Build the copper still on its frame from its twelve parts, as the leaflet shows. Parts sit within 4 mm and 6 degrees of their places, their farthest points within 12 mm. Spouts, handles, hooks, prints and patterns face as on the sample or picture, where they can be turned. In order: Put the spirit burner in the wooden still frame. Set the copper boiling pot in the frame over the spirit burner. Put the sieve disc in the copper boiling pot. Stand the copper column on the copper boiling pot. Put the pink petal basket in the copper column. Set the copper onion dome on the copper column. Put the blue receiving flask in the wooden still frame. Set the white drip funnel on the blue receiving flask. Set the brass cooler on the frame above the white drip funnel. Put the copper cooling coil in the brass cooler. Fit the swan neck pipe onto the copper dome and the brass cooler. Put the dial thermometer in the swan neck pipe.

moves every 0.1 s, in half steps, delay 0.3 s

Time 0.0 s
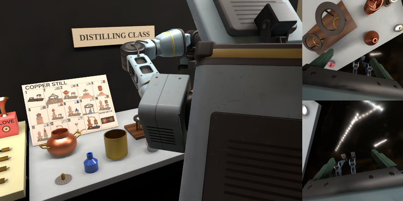C518 R652580457499600500594501466110e701537398 L546567514500600501594500467110e482526474

hold
R500496500 L500496500
R500486500e501508504 L500486500e500512507
R500474500e500508507 L500474500e503512510
R500466500e497496507 L500464500e503500508
R500456500e496484505 L500456500e506490505
R500446500502500499500e493476505 L502446499502500499500e508484504
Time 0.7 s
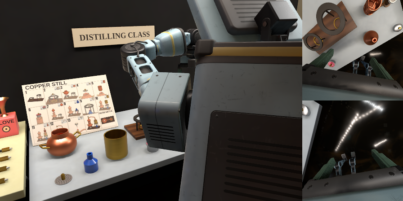C518 R652577457499600500594501466110e700538399 L546564514500600501594500467110e482527476

R500448500e495476503 L502448499e510480503
R500454500e495476503 L500454500e508478501
R500462500e496474501 L500462500e506478501
R500462500e496470498 L500462500e504474499
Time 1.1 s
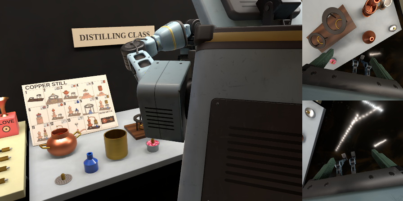C518 R652566457500600501594501466110e699533400 L546553514501600501594500467110e484524477

R500456500e496466498 L500458500e506468498
R499460498e496468498 L500458500e506470498
R500460500e496468498 L500458500e506472498
R500462500e495470496 L500464500e505474497
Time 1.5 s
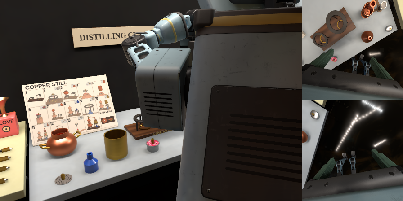C518 R652556457500600501594500466110e698526400 L546544514501600501594500467110e485518476

R499464498502500499500e495468496 L500464500503500500500e504472495
R500464500e494466495 L500462500e504470495
R500460500e494464495 L499460498e508468494
R500460500e491464494 L502460499e507468493
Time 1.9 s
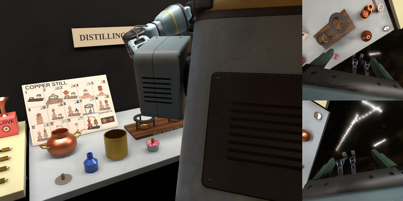C518 R652548457500600502594500466110e697519399 L546535514501600502594500467110e487512476

R500460500e490462493 L500460500e511468492
R500458500e489458491 L500458500e512466489
R500466500498500501500e487462489 L500468500e513470488
R500480500e486468488 L501482502498500501500e511472485
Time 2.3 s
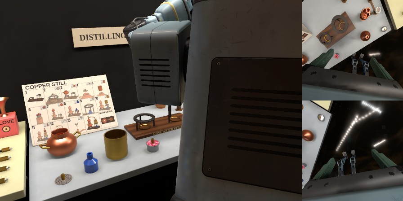C518 R652539457500600502594500466110e695511398 L546526514500600502594500467110e489505474

R500494503498500501500e490484493 L502494503497500500500e509482489
R501506502e496502501 L502508503
L500510503498500501500
R500494500500500500500
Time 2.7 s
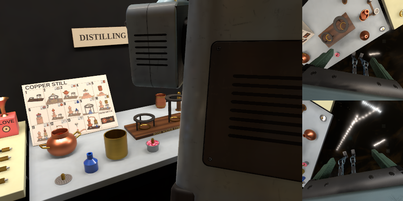C518 R652534457500600501594501466110e692504396 L546521514500600501594500467110e491498471

hold
hold
B501500501
L500498500 B506497504
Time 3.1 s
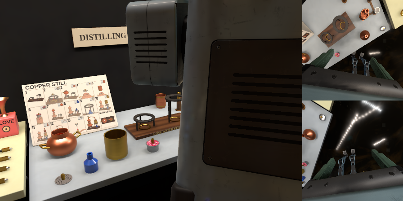C518 R652535457499600500594501466110e692505396 L546522515500600501594500467110e491500472

B513493510
B522489516
B531486522
R503502505 B539483527
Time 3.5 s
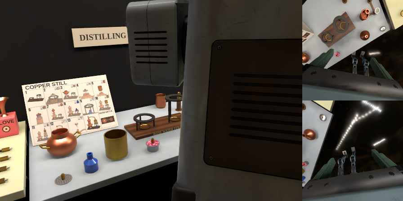C518 R652534460500600500594500467110e694505400 L546522516500600501595500468110e492500473

B545480532
B550477537
B555475540
B559474543
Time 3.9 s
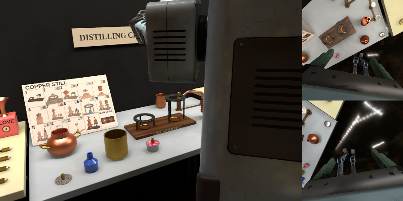C518 R656535480499600500597500475110e702505423 L546522527500600501597500476110e495500479

B562473544
B563473545
B562473545
B561474544
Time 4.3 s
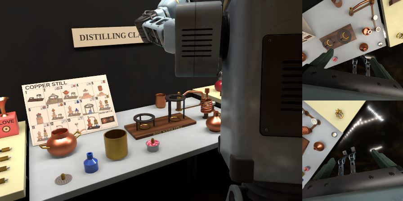C518 R659535511499600500599501488110e712505461 L544522544500600501599500488110e499500490

B558475542
B554476539
B549478535
B543481531
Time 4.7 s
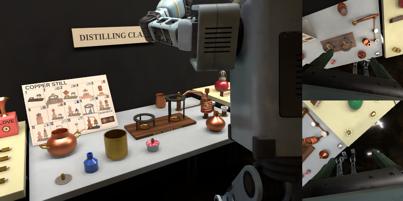C518 R658535545499600500600501501110e717505502 L539522562500600501600500502110e502500502

B537483527
B529486522
B521490516
B513494509
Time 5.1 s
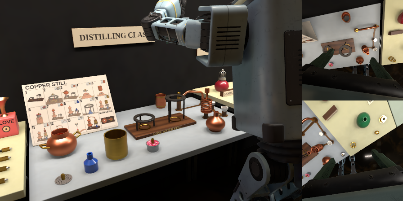C518 R654535569499600499599501511110e717505532 L534522575500600500599500512110e503500511

hold
hold
R499498496500500500460 L501500494500500500460 B500500500
R500500500500500500460 L508506494500500500460
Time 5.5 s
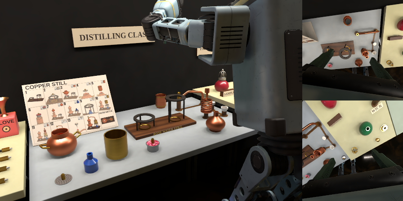C518 R652535577499600499599501514110e716505542 L532522579500600500599500515110e503500514

R501502504500500500460 L519518492500498500460e493502493
R501502502500500500460 L533534481500496500460e485498489
R500498497500500500473 L547544466500494500473e482494486
L559558458500494500500e485496486
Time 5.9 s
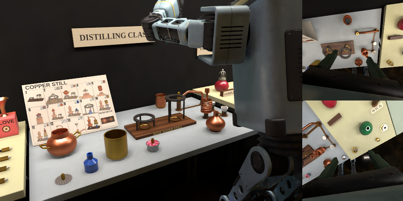C518 R652535577500600499599501514077e716505542 L534524577499600500599500515073e502500514

L566558458500494500500e491504491
L569566455499492498500e498522501
L571568454499492498500e503532508
L569560455499492498500e510528510
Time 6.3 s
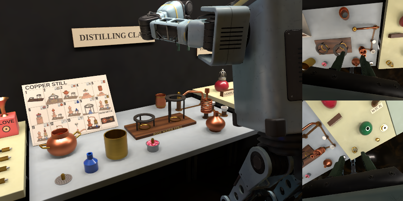C518 R652534577499600500599501514050e716505542 L546535569499600501598501520046e499500511

L569562455499492498500
L570562457500494500500
L569566455500494500500
L569564458499492498500
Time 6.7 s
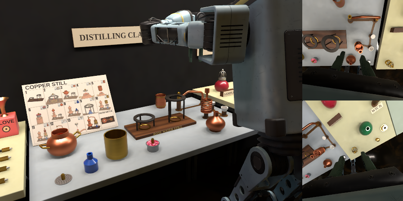C518 R652534577499600500599501514050e716505542 L561549560499600501597500526046e501506513

L569564458499492498500
L569564458500494500500
L569564458500494500500
L569566458500492500500e545536522
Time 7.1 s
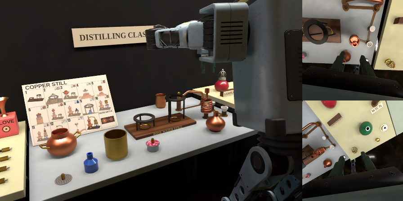C518 R652535577500600499599501514050e716505542 L577564550500600500595500531046e508514518

L569566458500492500500e550536521
L567566459499494498500e553546516
L568566461499494498500e556558509
L568566461500492500500
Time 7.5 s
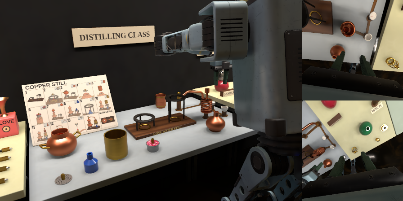C518 R652535577500600499599500514050e716505542 L592579541499600500593501536046e518523523

L567568459500492500500
L565570461502494499500
L565568463502494499500
L559564465500492500500
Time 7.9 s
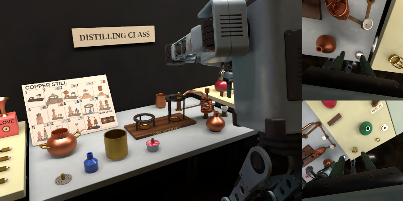C518 R652535577500600499599501514050e716505542 L607594533499600500591501541046e531535524

L551560471500494500500
L533546481500496500500
L517528490
L507512495
